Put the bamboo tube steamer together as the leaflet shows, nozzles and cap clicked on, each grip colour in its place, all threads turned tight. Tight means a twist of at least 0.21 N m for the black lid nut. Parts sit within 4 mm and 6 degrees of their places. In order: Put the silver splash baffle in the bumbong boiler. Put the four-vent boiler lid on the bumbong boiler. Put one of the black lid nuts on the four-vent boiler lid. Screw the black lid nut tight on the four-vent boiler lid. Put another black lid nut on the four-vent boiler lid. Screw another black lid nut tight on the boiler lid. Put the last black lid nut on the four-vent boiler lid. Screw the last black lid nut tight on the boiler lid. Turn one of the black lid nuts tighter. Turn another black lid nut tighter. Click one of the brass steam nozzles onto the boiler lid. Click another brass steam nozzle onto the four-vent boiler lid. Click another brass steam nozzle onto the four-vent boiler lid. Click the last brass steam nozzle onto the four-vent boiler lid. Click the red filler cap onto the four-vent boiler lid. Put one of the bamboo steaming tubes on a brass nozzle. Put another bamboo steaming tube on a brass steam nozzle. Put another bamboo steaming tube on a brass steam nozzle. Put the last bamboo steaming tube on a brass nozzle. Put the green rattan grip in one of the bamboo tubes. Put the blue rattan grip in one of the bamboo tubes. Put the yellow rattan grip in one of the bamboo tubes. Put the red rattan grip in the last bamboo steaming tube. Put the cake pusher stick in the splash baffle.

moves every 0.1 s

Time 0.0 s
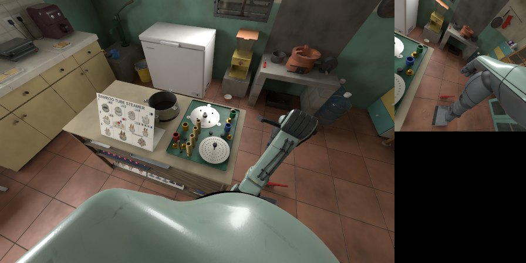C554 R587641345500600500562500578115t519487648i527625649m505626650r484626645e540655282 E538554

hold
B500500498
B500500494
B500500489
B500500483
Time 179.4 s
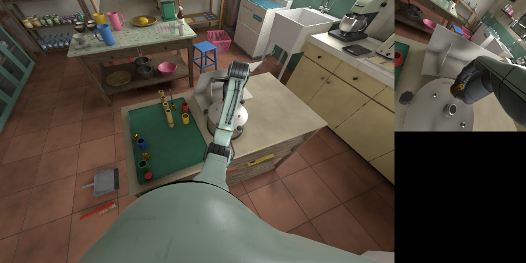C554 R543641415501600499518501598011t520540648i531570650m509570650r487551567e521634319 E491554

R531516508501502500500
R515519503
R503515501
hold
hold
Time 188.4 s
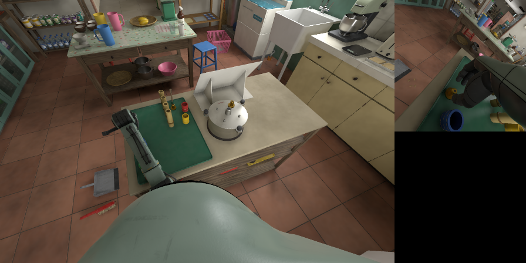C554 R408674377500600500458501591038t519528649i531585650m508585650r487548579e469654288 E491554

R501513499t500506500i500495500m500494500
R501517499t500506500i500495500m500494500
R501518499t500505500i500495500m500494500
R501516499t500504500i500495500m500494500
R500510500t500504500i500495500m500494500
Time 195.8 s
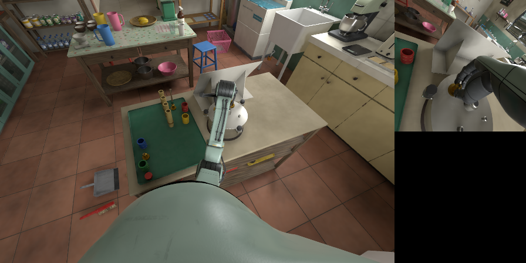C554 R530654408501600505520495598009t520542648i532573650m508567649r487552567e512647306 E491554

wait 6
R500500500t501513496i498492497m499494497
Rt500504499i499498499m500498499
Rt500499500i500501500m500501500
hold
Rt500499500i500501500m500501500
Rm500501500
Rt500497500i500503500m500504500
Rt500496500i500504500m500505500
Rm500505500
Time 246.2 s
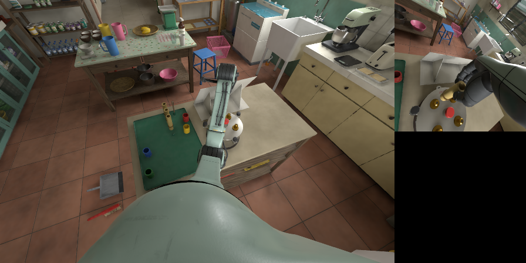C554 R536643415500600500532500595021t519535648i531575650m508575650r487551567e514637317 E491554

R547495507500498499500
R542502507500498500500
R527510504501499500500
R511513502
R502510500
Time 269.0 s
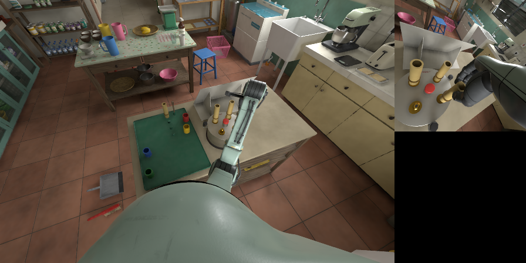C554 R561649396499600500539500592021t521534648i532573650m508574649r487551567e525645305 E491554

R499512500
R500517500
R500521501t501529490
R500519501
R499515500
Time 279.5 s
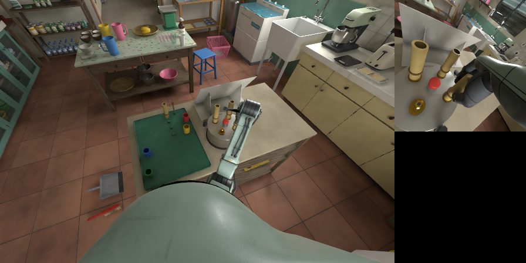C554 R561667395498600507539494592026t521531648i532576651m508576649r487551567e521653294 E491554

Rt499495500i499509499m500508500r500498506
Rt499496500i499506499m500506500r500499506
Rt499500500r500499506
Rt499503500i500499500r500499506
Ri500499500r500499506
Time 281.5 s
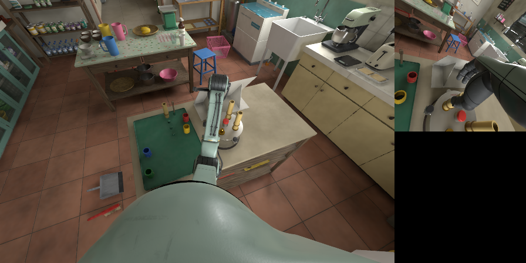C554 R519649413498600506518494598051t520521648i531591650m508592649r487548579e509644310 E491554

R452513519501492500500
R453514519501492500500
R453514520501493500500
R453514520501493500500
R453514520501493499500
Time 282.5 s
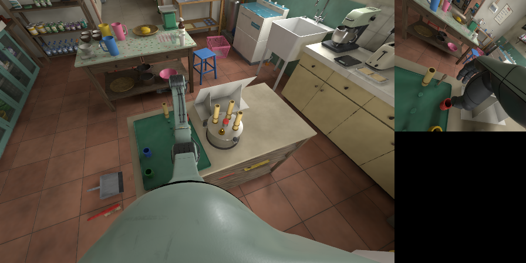C554 R466665435499600506490494599051t520521648i531591650m508592649r487548579e488635320 E491554

R453514520501493500500
R454513519502493500500
R459514517502494500500
R465516515501494501500
R476517511501496501500
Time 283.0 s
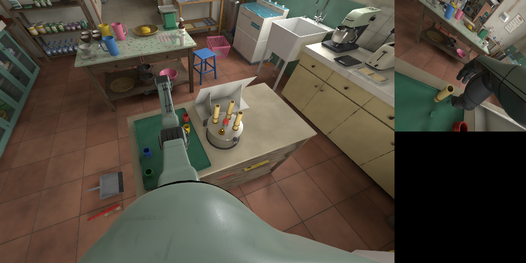C554 R443673445499600506478494597051t520521648i531591650m508592649r487548579e477622329 E491554

R489517506
R498512501
R501505500
hold
hold
hold
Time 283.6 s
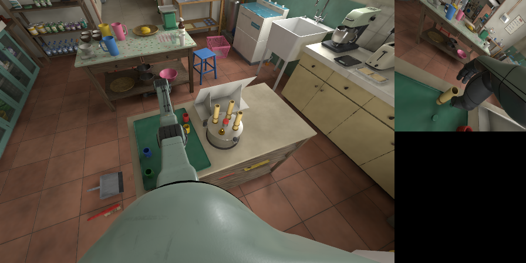C554 R441678445498600507478493597051t520521648i531591650m508592649r487548579e476620330 E491554

hold
R500506500
R500513500t500504500i500496500m500497500
R500517500t500505500i500495500m500496500
R500518500
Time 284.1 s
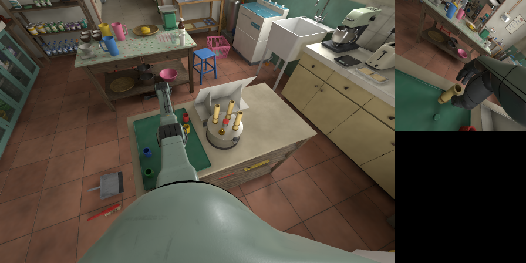C554 R441684445498600506478493597044t520525648i531587650m508589649r487548579e476619331 E491554

R500515500t500504500i500495500m500496500
R500510500i500495500m500496500
R500505500t500503500i500495500
R501503499t500503500i500495500m501496500
Ri500495500m501496500
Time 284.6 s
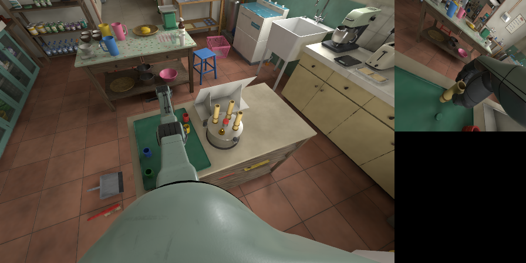C554 R442688445498600507478493597033t520529648i531580650m508583649r487548579e476618331 E491554

Rt500503500i500495500
Rt499503500i500495500m500496500
Rt499503500i500495500m500496500
Rt500503500i500495500
Rt500499500i499500500m500496500
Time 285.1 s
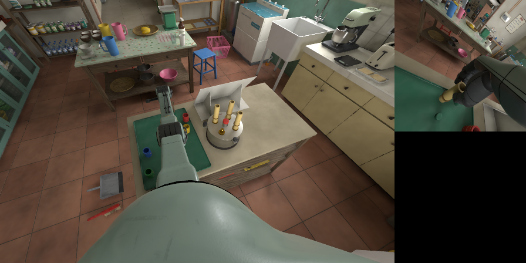C554 R442688445498600507478493597025t519531649i531574650m509578649r487548579e476618331 E491554

Rt501507499i499497499m499498500
Rt502518495i498492497m499494497r500500497
Rt503529491i498487495m499489495r500500496
Rt503529491i498485495m500488495
Rt503528491i498485495m500487495r500500497
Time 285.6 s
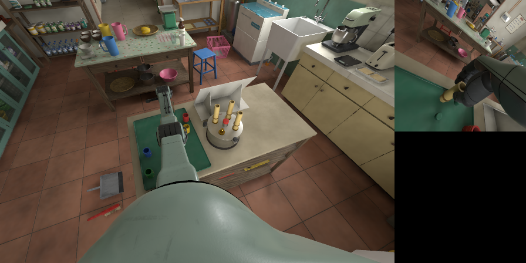C554 R442688445498600507478493597022t519535648i531573650m508577649r487548576e476618331 E491554

Rr500500497
Rr500500497
R500498500r500501497
R500492500r500501497
R500484500
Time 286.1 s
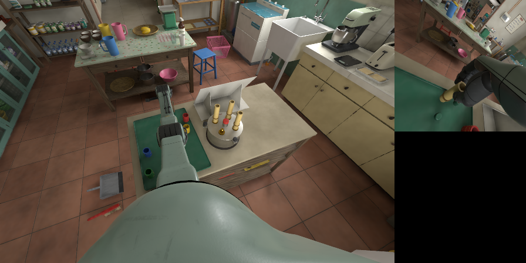C554 R442685445498600507478493597021t519534648i531573650m508577649r487549571e476619331 E491554

R502474499t503528490r500501497
R505468497500501500500
R513468492500503500500
R520470488500504500500r500502499
R525473484499505500500
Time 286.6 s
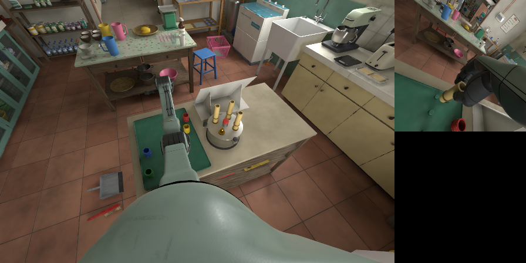C554 R448669441498600508482492598021t519535648i531573650m508577649r487551568e478626326 E491554

R531477481499505500500
R537480478499506499500
R541483475499507499500
R544485474499507500500
R545488473499506500500
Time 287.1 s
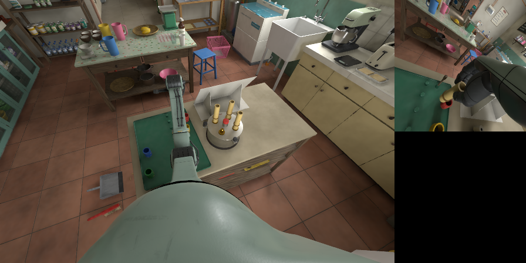C554 R469659428499600509494491599021t519535648i531573650m508577649r487552568e487638317 E491554

R546489473498506500500
R546490473498507500500
R545490473499507499500
R545489473499507499500
R545489473499507500500
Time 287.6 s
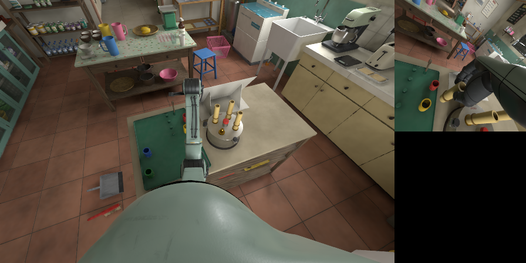C554 R494652413500600508507492599021t519535648i531573650m508577649r487552568e496647308 E491554

R546489473498507500500
R546489473498507499500
R545489473499507499500
R545489473499507500500
R545489473499507500500
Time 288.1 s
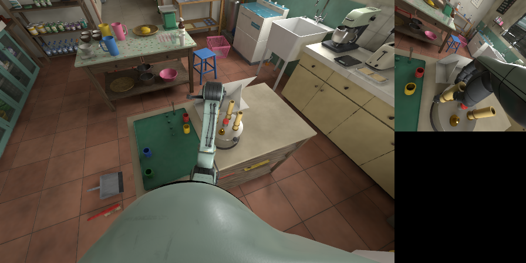C554 R519646398500600508520492598021t519535648i531573650m508577649r487552568e506651302 E491554

R545490473499507500500
R544492475499506499500
R539495477499505499500
R525504485499504500500
R512510493
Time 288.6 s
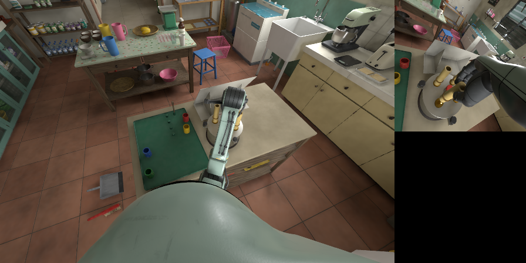C554 R537645387501600507529493595021t519535648i531573650m508577649r487552568e514653297 E491554

R504508498
hold
hold
hold
hold
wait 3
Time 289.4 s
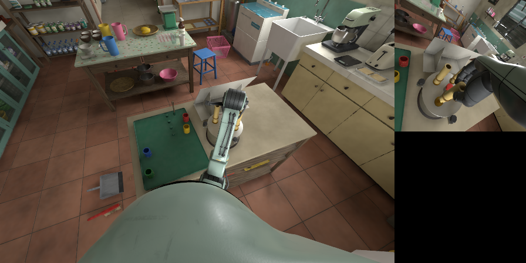C554 R538646386501600507529493595021t519535648i531573650m508577649r487552568e514653296 E491554

R500502500499500499500
R499504501498500499500
R499505501
R499505501499500499500
R499505500
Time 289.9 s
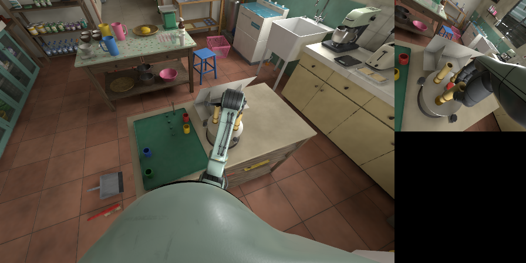C554 R537649387503600505529495596021t519535648i531573650m508577649r487552568e513653296 E491554

R499505500
R500506500
R500506500
R500505500
R500505500
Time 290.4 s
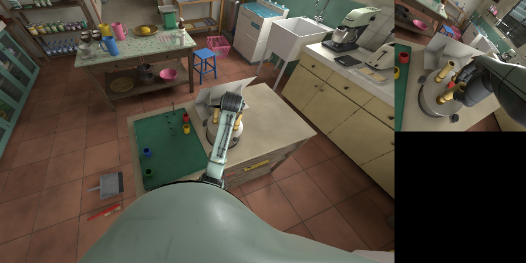C554 R537652387503600504529495596021t519535648i531573650m508577649r487552568e513654294 E491554

R500505500
R500505500
R500505500
R500506499
R500506499
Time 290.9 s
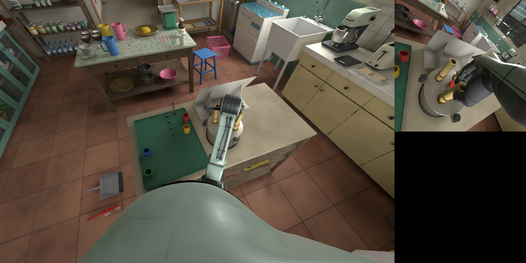C554 R537655387503600504529495596021t519535648i531573650m508577649r487552568e512655292 E491554

R500505500
R500504501
R500504500
hold
hold
hold
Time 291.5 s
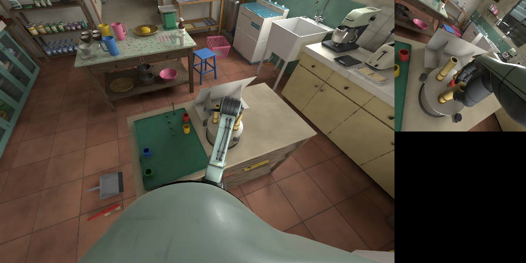C554 R537657387503600505529495596021t519535648i531573650m508577649r487552568e512656291 E491554

Rt503526491
Rt501513497i498493498m499494498
Rt500499500i500501500m500499500
Rm500501500
hold
Rt500501500i500501500m500501500
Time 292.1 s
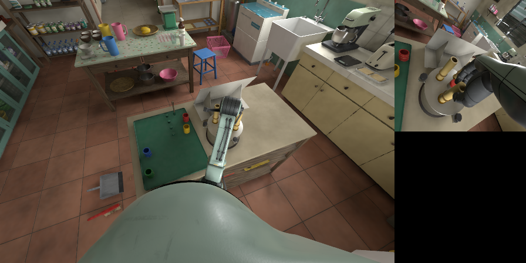C554 R537657387503600505529495596026t519532648i532575650m508579650r487552568e512656291 E491554

Rt500499500i500501500m500501500
Rt500496500i500505500m500505500
Rt500496499
Rt500498500i500504500m500503500r500499502
Ri500504500m500499500r500497507
Rt501501501i499503500r500497508
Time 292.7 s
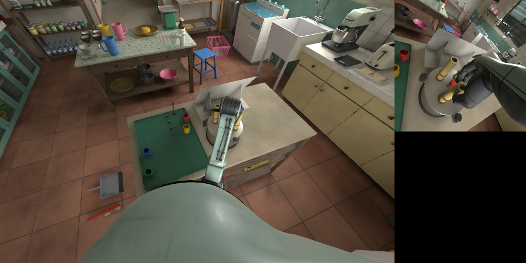C554 R537657387503600505529495596034t519529648i532581650m508583650r487551570e512656291 E491554

Rm500499500r500498508
Rr500499505
Rr500500503
Rr500500502
R499494500t500497500i500503500m500504500
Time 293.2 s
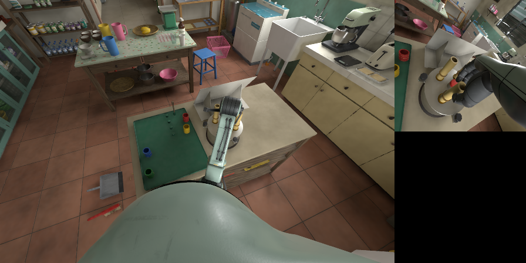C554 R537657387503600505529495596034t520530649i531583650m508582650r487549579e512656291 E491554

R497485499t500493500i500507500m500508500
R488479494500497500500t500490500i500510500m500510500
R476477487499493501500t500489500i500511500m500511500
R465484481499490501500
R458495477499489500500
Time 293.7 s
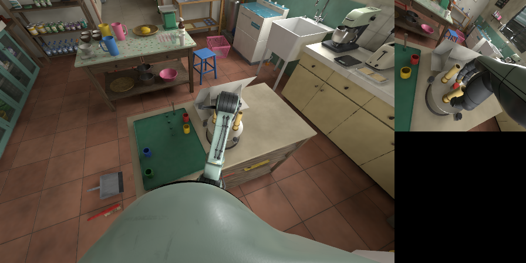C554 R528647382502600505520495598059t519517649i531595650m508596650r487549580e510655293 E491554

R455506476499489500500m500501500
R455512476499488501500
R456515476499488501500
R456516477499488501500
R456516477498488501500
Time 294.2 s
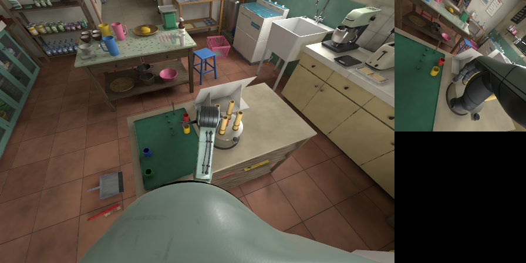C554 R503653369502600504498496600062t519516649i531596650m508597650r487549580e501662280 E491554

R456517476498489501500
R457517477499489501500
R457516477499488501500
R457516477499488501500
R457516477499489501500
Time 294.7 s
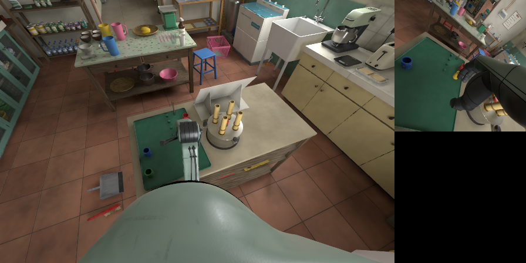C554 R479662356501600503477498597062t519516649i531596650m508597650r487549580e496666265 E491554

R457516477499489501500
R457516477499488501500
R457516477499488501500
R457517477499489501500
R458518477499489501500
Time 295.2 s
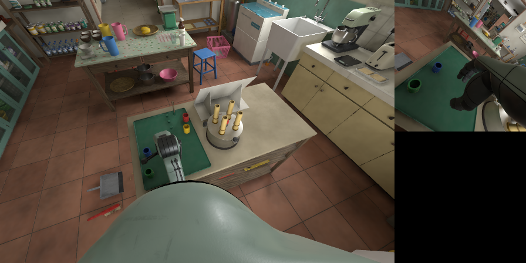C554 R455671343501600501456499590062t519516649i531596650m508597650r487549580e495667254 E491554

R458520477499488501500
R460524479499488501500
R463528480500489501500
R469533483500490501500
R477537488499493501500
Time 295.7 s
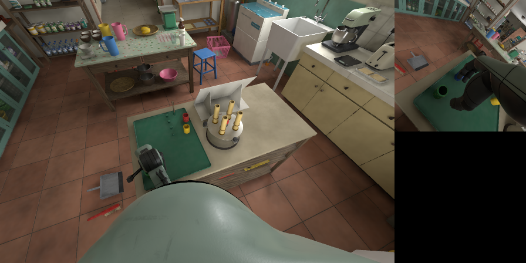C554 R434685332501600500438500579062t519516649i531596650m508597650r487549580e498668247 E491554

R486534493499496501500
R495526497
R499515500
hold
hold
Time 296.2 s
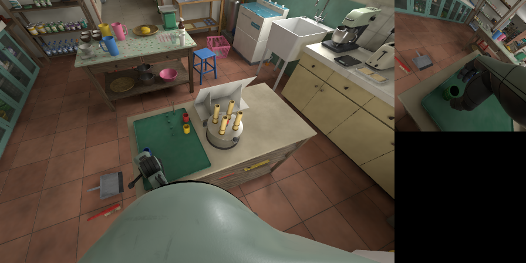C554 R431697330500600500436501576062t519516649i531596650m508597650r487549580e500668243 E491554

hold
hold
R501507500t500503500i500498500m500498500
R501514500t500505500i500495500m500495500
R501518500t500505500
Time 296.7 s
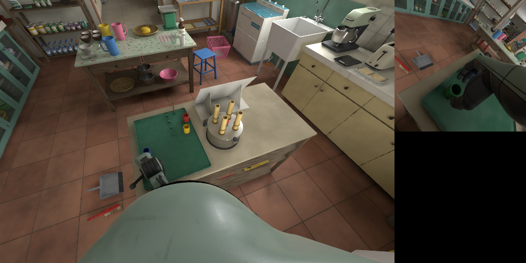C554 R431701330500600500436500576055t520519649i531593650m508593650r487549580e500668242 E491554

R500518500t500505500i500495500m500495500
R500515500t500504500i500495500m500495500
R500510500t500504500i500495500m500495500
R500505500t500504500i500495500m500495500
R500503500t500505500i500495500m500495500
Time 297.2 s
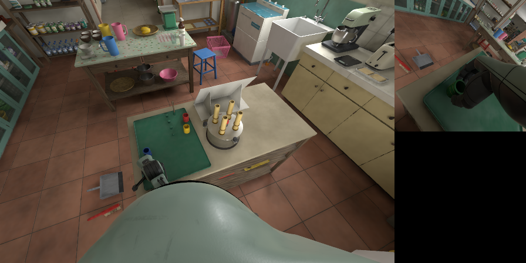C554 R431707330500600500436500576042t520525649i531586650m508586650r487549580e501667241 E491554

Rt500505500i500495500m500495500
Rt500505500i500495500m500495500
Rt500505499i500497500m500498500
Rt501517496i499492498m500494498r500500497
Rt502528492i498487496m499489495r500500496
Rt503531490i498485495m499487494
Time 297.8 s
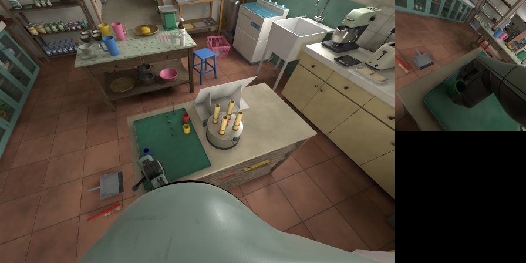C554 R431707330500600500436500576035t520529649i531583650m508582650r487549577e502667241 E491554

R500498500t503531491i498483496m499485495r500500497
R500489500i498483496r500500497
R502478501r500500497
R506465503501502500500i498483495m500486495r500501497
R512456505501505500500t503531490r500501497
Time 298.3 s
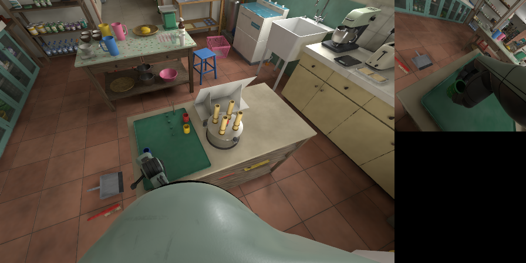C554 R432698330500600501437499577033t519529649i531583650m508580649r487549572e501668242 E491554

R520454509500508501500
R526456514500510501500r500501497
R532460517500511500500
R536464518501511499500
R540468519501511499500r499501498
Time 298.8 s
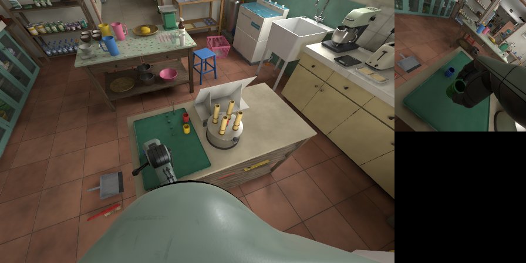C554 R447675338498600502451497587033t520530649i531583650m508581649r487550568e497668248 E491554

R542471521501511500500
R543474522501511500500
R544477523501511499500
R545479523501511499500
R546480523501511499500
